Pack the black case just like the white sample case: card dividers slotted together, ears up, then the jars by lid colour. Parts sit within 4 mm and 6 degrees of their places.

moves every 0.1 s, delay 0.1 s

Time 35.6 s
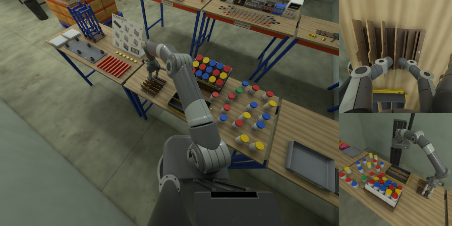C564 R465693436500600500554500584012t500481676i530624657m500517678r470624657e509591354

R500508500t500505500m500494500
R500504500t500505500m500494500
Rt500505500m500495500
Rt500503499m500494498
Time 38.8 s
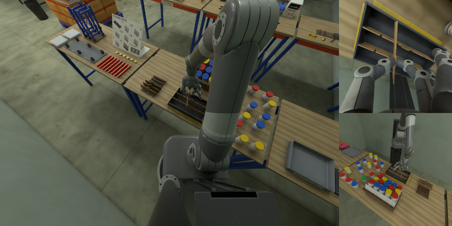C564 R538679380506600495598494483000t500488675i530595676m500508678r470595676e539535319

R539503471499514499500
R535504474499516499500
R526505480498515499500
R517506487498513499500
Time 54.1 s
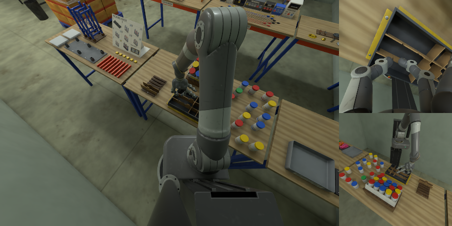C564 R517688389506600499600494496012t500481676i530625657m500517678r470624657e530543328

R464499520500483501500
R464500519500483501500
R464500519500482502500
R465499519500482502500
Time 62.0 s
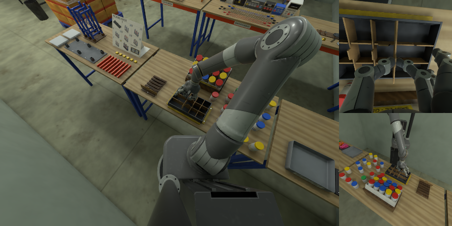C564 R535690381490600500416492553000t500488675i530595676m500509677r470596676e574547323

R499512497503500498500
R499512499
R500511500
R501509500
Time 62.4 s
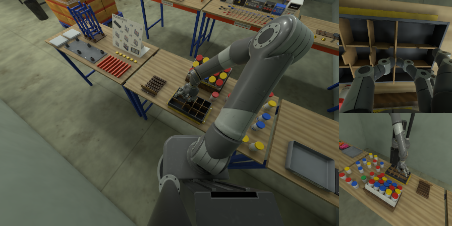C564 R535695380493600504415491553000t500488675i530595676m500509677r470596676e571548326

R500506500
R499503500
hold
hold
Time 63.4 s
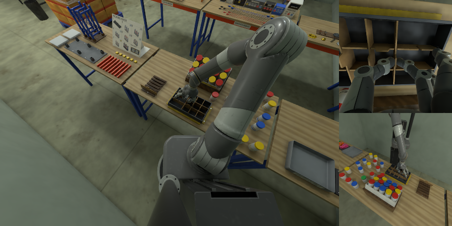C564 R535698380493600504415491553001t500487675i530595676m500511678r470596676e570549327

R495483501500504500500t500496500
R489483504500507500500i500511495m500503500r500510494
R483487508500512499500i500520489m500503500r500516491
R475491510499516499500i500520488r500517490e481497506
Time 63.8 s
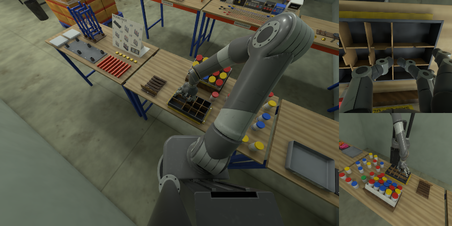C564 R532691381493600505419491558008t500483675i530597675m500514678r470598675e568545324

R468494513499517499500i500516489r500516489
R463496516499517499500t500499501i500511491r500512491
R463498515499517500500i500507494r500510492
R465499514500516500500i500505496
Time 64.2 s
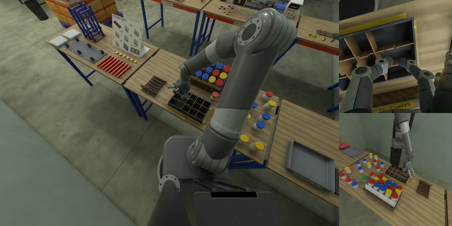C564 R519689387496600505436494577011t500482675i530620661m500516678r470619662e558545328

R467499513500516499500r500503497
R468499513500517499500
R467499513499517500500
R467499513499517500500r500503497
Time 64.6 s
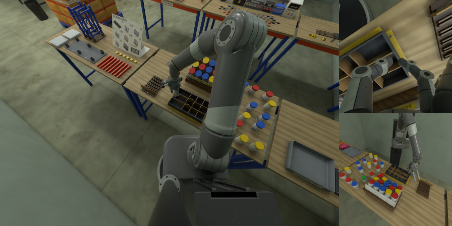C564 R504688393498600505459495591012t500481676i530625657m500516678r470622659e545548334

R468500513500517500500r500504496
R467500513500517500500
R467499514500517500500
R467499514500517500500r500503497e478513509
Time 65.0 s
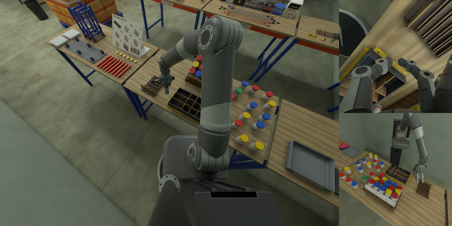C564 R489688399499600503485497599012t500481676i530625657m500516678r470622660e534552338

R465499514499516500500
R461499516499515500500
R458500518500515500500
R458501517500517500500r500503497
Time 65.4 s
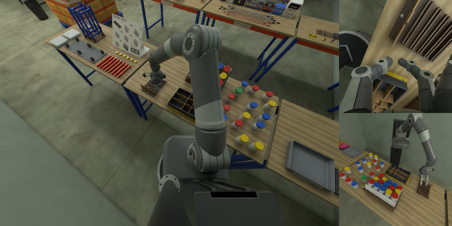C564 R473688405500600502511498599012t500481676i530625657m500516678r470621660e522560342

R463502515500517500500
R469503513500517501500
R477503510500516501500r500503497
R485503507500514500500
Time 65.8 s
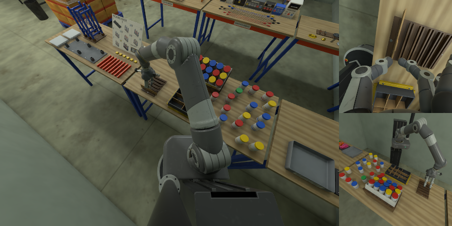C564 R456689412501600500537500593012t500481676i530625657m500516678r470620661e510570345

R491503504500511500500r500503497
R496502502500507501500r500503497
R498502500501503501500r500503497
Rr500503497
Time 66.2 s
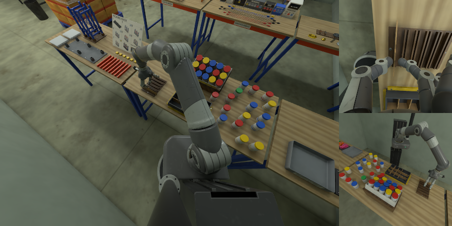C564 R451690414501600499553500585012t500481676i530625657m500516678r470618663e505574346

R499501500500500500500
Rr500505496
hold
R501499500r500505496
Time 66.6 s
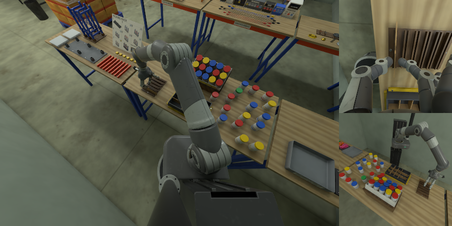C564 R451691414500600500554500584012t500481676i530625657m500516678r470616664e505574346

Rr500505496
Rr500504496
R500502500
R500506500r500504496
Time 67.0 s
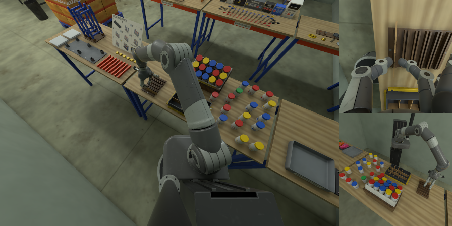C564 R451690414500600500554500584012t500481676i530625657m500516678r470621660e505574346

R500509500r500503497
R500511501
R500511501t500506500m500495500r500504496
R500510500
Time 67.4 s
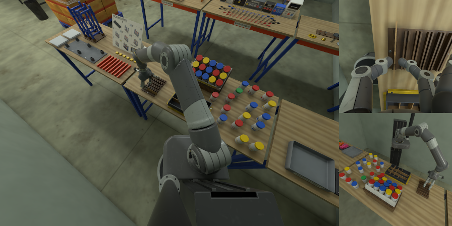C564 R451694414500600500553500584012t500481676i530625657m500516678r470620661e504576347

R500506500t500506500m500495500
R501502500t500506500m500495500
Rt500505500m500495500
R501501500500500501500t500504498m500494497r500504496
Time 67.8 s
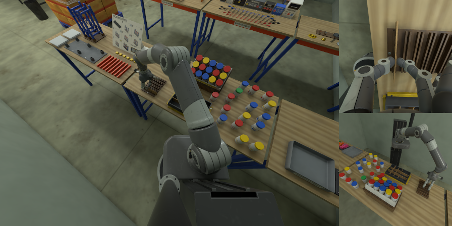C564 R451697414500600500553500585001t500487676i530625657m500512678r470620661e504578348

R500501500t500510494i500496503m500483491r500501499
Rt500517491i500492506m500474485r500497502
Rt500518491i500492506m500473485r500495504
R500496499i500492506r500494504
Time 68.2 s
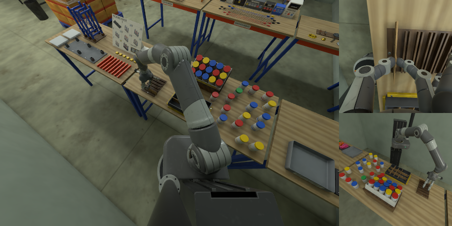C564 R451697414500600500554500584000t500489675i530620661m500510677r470617664e504578348

R501490499i500492506m500473486r500497502
R505483498i500492505r500498501
R510477496500499500500i500492505r500501499e512481495
R514477495500495500500i500492505e515480495
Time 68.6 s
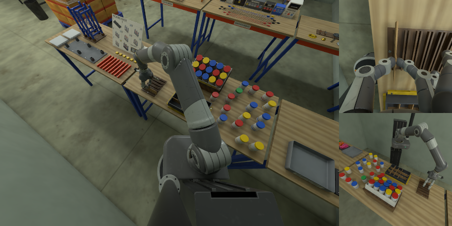C564 R452693414499600500553500585000t500489675i530611668m500510677r470606671e506575346

R516483494501488500500i500492505r500504498e515481495
R517489493501483500500i500492505e517483495
R519490493501482500500i500492504
R523491492501483500500
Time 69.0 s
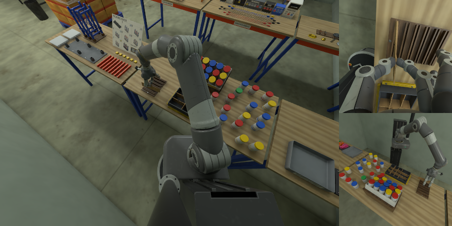C564 R459685411499600502539499592000t500489675i530601673m500510677r470606671e513566344

R525493490501483500500r500499501
R528496489500482500500
R530497488500482501500
R532498488501483501500i500499500r500501500
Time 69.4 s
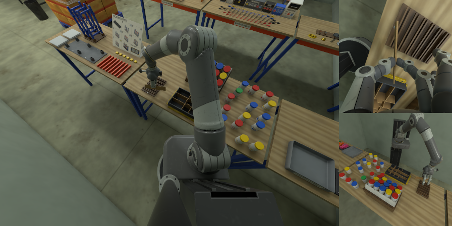C564 R470682407498600503512497599000t500489675i530596676m500510677r470607671e522558341

R530499488501483501500
R528500489500483500500
R528500490500483500500
R529500490500483501500
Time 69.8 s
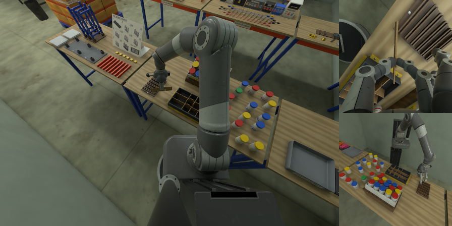C564 R483682402496600504484495599000t500489675i530595676m500510677r470607671e534552338

R529499489500484501500e528494494
R532500487500484501500
R538501486500484501500
R540500485500484501500
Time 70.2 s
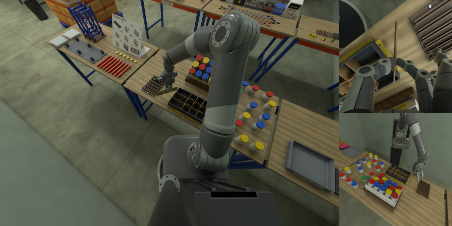C564 R497682397493600504459494591000t500489675i530595676m500510677r470607671e546548334

R538501485500483501500
R533501488500483501500
R528502490500483501500
R522502492500483501500
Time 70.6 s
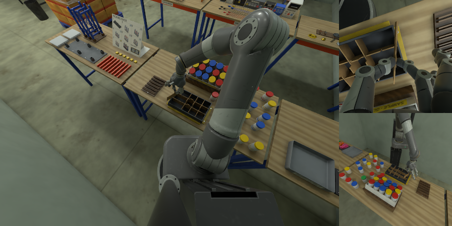C564 R513682391491600503437492577000t500489675i530595676m500510677r470607671e558545328

R517503494499483501500
R511503496499486501500
R505502498500490501500
R502501499500494500500
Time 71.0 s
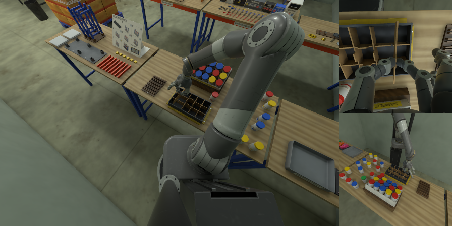C564 R521683388489599500419491559000t500489675i530595676m500510677r470607671e567547326

R501501499
R501501500499499500500
hold
hold
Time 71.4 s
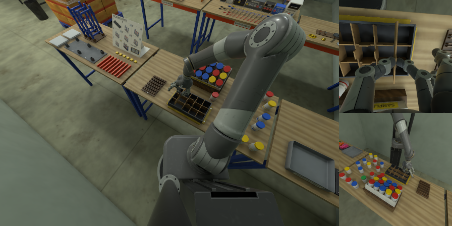C564 R522684387489599499416491553000t500489675i530595676m500510677r470607671e568548327

hold
R500502501501501499500
R500504502
R501506502
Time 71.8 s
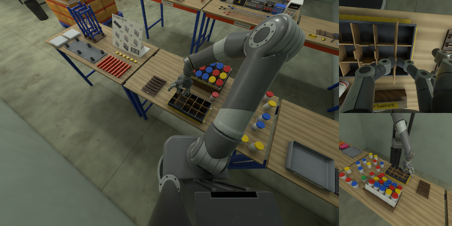C564 R522684388489599499416491554000t500489675i530595676m500510677r470607671e568548327

R502507503
R502508503
R501509502
R500508501501500499500
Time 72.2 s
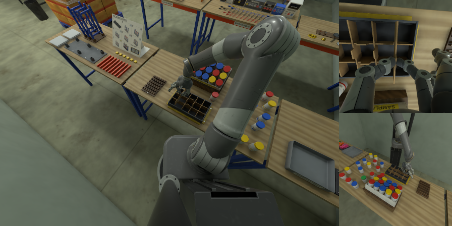C564 R522687389489599499416491554000t500489675i530595676m500510677r470607671e568550329

R500507499502500498500
R499507497504500498500
R498509497505500498500
R499512498503500498500e494502504
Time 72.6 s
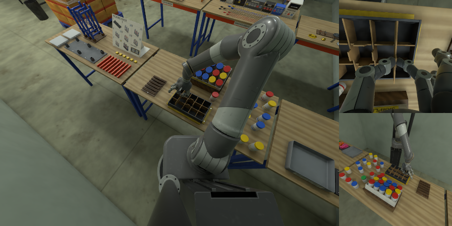C564 R522691389491600502416491554000t500489675i530595676m500510677r470607671e565550330

R499513499
R500512500
R500509500
R499506499
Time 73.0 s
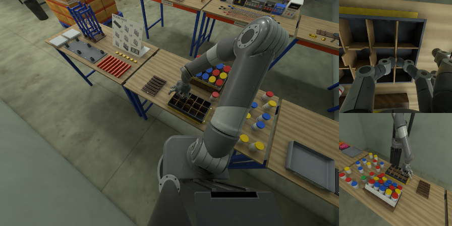C564 R522696388493600505416491554000t500489675i530595676m500510677r470607671e563552333

R500503500
R501501500
hold
hold
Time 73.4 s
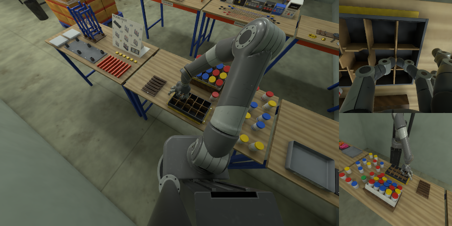C564 R522698388493600505416491554000t500489675i530595676m500510677r470607671e563552334

hold
R500501500t500509496m500486494
Rt500499500m500499500r500501500
Rt500498500m500501500
R500500500t500497500m500502500
R501495500t500497500m500503500r500500501
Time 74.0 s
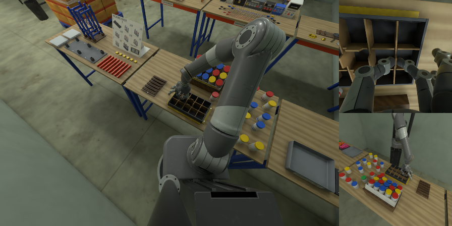C564 R522698388493600505416491554001t500487676i530595676m500511678r470607671e563552334

R503489499t500492500i500509496m500508500r500505497
R512481496500499500500t500483500i500519490m500516500r500510492
R522476493t500477500i500520488m500523500r500512491
R534479489499499500500t500476500i500516489m500523500r500508494
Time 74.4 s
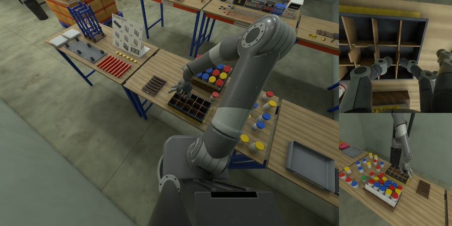C564 R526691387493600505415491553023t500476676i530608670m500523678r470611668e565549330

R543485487i500512491r500507495
R546491487499499499500i500509493r500511491
R547495486499498499500r500509492
R548498485i500502498
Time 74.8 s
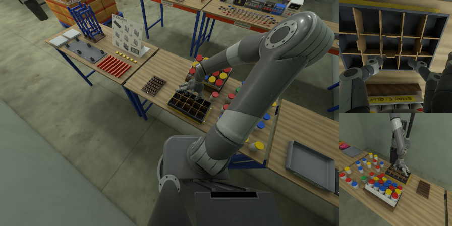C564 R544685381494600504414492551061t500457676i530623659m500542678r470621661e573543319

R548499485499499500500e523499479
R547499485499499499500i500501499e522500480
R547499486499499499500
R547499486500499499500
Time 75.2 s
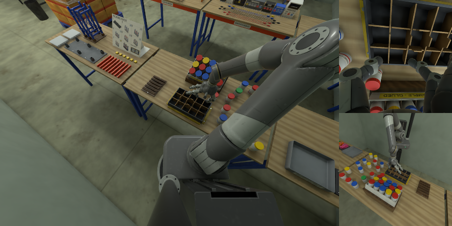C564 R566685375494600503413493549063t500456676i530624657m500542678r470624657e584542309

R548499486500499499500
R548499485499499499500
R547499485499499499500
R547500486
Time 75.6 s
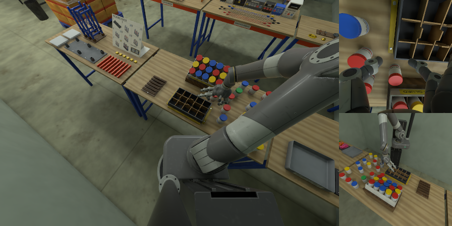C564 R587684368495600503412494548063t500456676i530625657m500542678r470624657e591543300

R546501486499499499500
R542502487
R536502489500499499500
R525504492500499499500
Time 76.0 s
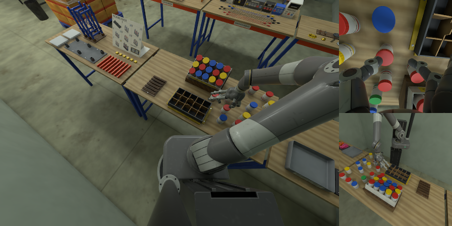C564 R607685362495600502411495546063t500456676i530625657m500542678r470624657e598545293

R514505495e508506496
R506503499
R502500500
hold
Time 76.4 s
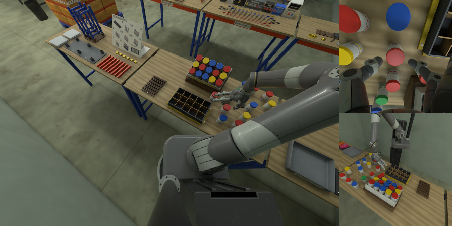C564 R613686361496600502411495546063t500456676i530625657m500542678r470624657e602547290

hold
R499504501
R499509501
R499513501
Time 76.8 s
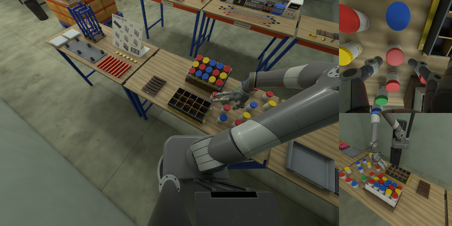C564 R613687361496600502411495546063t500456676i530625657m500542678r470624657e602548291

R500514502t500504500m500496500
R500513501t500506500m500494500
R499510500t500505499i500498502m500492499r500499501
Rt500503500i500499500m500498500r500501500
